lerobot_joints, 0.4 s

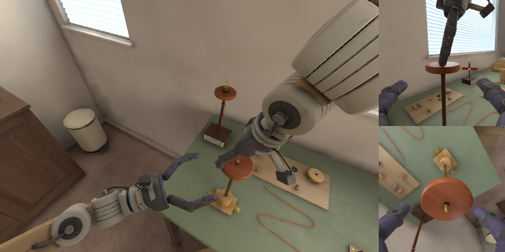R joints 130 23 -107 144 -69 7 112, 303 -191 291, 27 -1 -96, -10 99 -4, 92, tips 0 -55 146, 0 54 147. L joints 32 26 -74 101 -5 19 127, 298 -91 254, 8 -99 14, -100 -8 0, 102, tips 0 60 146, 0 -59 147. Torso joints 524. Base. Head -12 46. Camera 98 -16 655, 68 -14 -72, -21 -98 0
{"right_j1.pos": 129.7, "right_j2.pos": 23.5, "right_j3.pos": -107.0, "right_j4.pos": 144.0, "right_j5.pos": -69.3, "right_j6.pos": 6.7, "right_j7.pos": 112.4, "right_grip.pos": 73, "right_thumb_x.pos": 0.0, "right_thumb_y.pos": -54.7, "right_thumb_z.pos": 145.9, "right_index_x.pos": 0.0, "right_index_y.pos": 54.2, "right_index_z.pos": 146.6, "left_j1.pos": 32.0, "left_j2.pos": 26.3, "left_j3.pos": -74.5, "left_j4.pos": 101.4, "left_j5.pos": -5.4, "left_j6.pos": 19.1, "left_j7.pos": 126.6, "left_grip.pos": 81, "left_thumb_x.pos": 0.0, "left_thumb_y.pos": 59.6, "left_thumb_z.pos": 146.1, "left_index_x.pos": 0.0, "left_index_y.pos": -58.9, "left_index_z.pos": 146.7, "t1.pos": 524.4, "forward.pos": 0.0, "left.pos": 0.0, "turn_left.pos": 0.0, "pan.pos": -12.0, "tilt.pos": 46.1}

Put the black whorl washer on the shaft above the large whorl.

{"right_j1.pos": 135.4, "right_j2.pos": 42.5, "right_j3.pos": -116.3, "right_j4.pos": 141.0, "right_j5.pos": -70.2, "right_j6.pos": 11.5, "right_j7.pos": 74.1, "right_grip.pos": 48, "right_thumb_x.pos": 0.0, "right_thumb_y.pos": -40.7, "right_thumb_z.pos": 141.9, "right_index_x.pos": 0.0, "right_index_y.pos": 35.4, "right_index_z.pos": 135.2, "left_j1.pos": 32.3, "left_j2.pos": 25.4, "left_j3.pos": -74.5, "left_j4.pos": 100.9, "left_j5.pos": -5.5, "left_j6.pos": 18.5, "left_j7.pos": 126.6, "left_grip.pos": 72, "left_thumb_x.pos": 0.0, "left_thumb_y.pos": 52.6, "left_thumb_z.pos": 147.1, "left_index_x.pos": 0.0, "left_index_y.pos": -51.9, "left_index_z.pos": 147.7, "t1.pos": 524.0, "forward.pos": 0.1, "left.pos": 0.0, "turn_left.pos": 0.0, "pan.pos": -12.0, "tilt.pos": 46.0}
